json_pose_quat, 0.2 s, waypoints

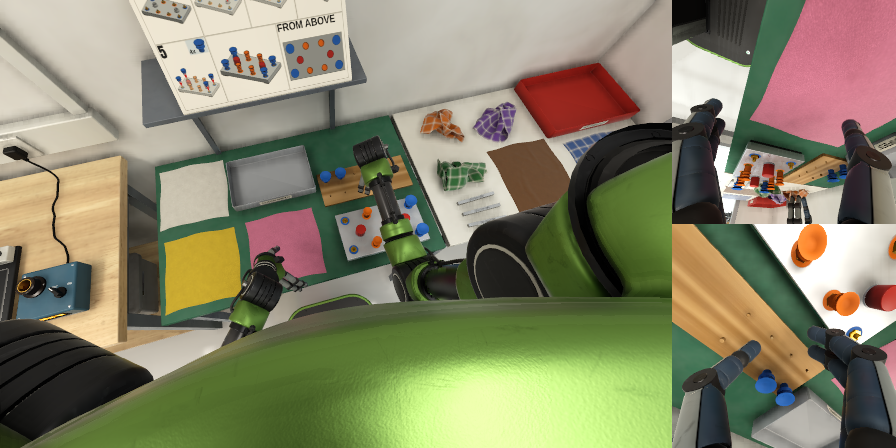R 516 -243 907, -8 3 -100, -81 57 8, 51, tips 0 -35 145, 12 34 147, -12 34 146. L 301 82 882, 12 -32 -94, 94 35 0, 126, tips 0 75 145, 12 -74 147, -12 -74 147. Base. Head -15 69. Camera 86 -14 1730, 35 -9 -93, -26 -97 0
{"right": {"position": [0.516, -0.243, 0.907], "rotation": [0.028, 0.460, -0.887, -0.034], "gripper": 0.051, "thumb": [0.000, -0.035, 0.145], "index": [0.012, 0.034, 0.147], "middle": [-0.012, 0.034, 0.146]}, "left": {"position": [0.301, 0.082, 0.882], "rotation": [0.144, 0.563, 0.808, -0.099], "gripper": 0.126, "thumb": [0.000, 0.075, 0.145], "index": [0.012, -0.074, 0.147], "middle": [-0.012, -0.074, 0.147]}, "base": [0.000, 0.000, 0.000], "head": [-0.260, 1.199]}

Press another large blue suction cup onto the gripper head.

{"right": {"position": [0.548, -0.221, 0.907], "rotation": [0.026, 0.485, -0.873, -0.036]}, "left": {"position": [0.300, 0.082, 0.882]}}
